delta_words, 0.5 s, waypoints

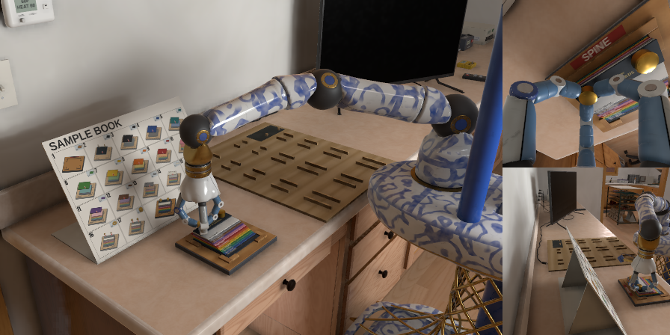R -118 684 1038, 0 100 1, 96 0 -27, 18, tips 0 -16 132, 17 9 133, -15 9 133. Base. Camera 1492, 0 45 89, 100 -1 0

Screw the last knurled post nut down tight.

R down 2 near 1 cw 56 close 18t500508495i486493491m512493491 B500500500
